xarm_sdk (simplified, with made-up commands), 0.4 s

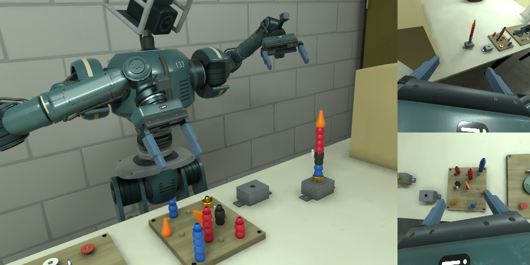R 465 -126 1154, 56 14 -82, 27 -96 2, 90. L 264 383 1291, 75 -35 -56, -47 -88 -8, 110. Base. Camera 1020 -380 1388, -84 46 -29, 50 87 -7
right.set_servo_cartesian([465.0, -126.4, 1153.8, 178.7, -35.2, 16.4])
right.set_gripper_position(698)
left.set_servo_cartesian([263.5, 382.9, 1291.5, -171.5, -55.5, -35.1])
left.set_gripper_position(850)
base.move(0.0, 0.0, 0.0)

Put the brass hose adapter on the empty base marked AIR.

right.set_servo_cartesian([465.0, -105.9, 1141.0, 176.9, -23.1, 27.1])
right.set_gripper_position(292)
left.set_servo_cartesian([263.6, 383.0, 1291.3, -171.5, -55.4, -35.1])
base.move(0.0, -0.2, 0.0)
